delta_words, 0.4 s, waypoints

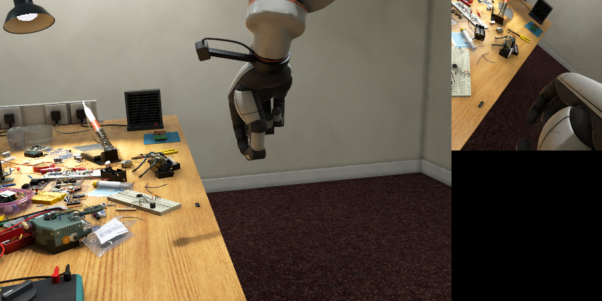R 34 220 838, 1 100 0, -19 0 98, 12, tips 24 42 154, 25 89 156, 9 61 105, -14 57 94, -30 55 84. Camera 1064, -1 24 97, 100 5 0

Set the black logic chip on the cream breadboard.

R left 81 down 38 away 54 tipaway 0 close 2t500501500i499500500m500500501r500500500l500501500
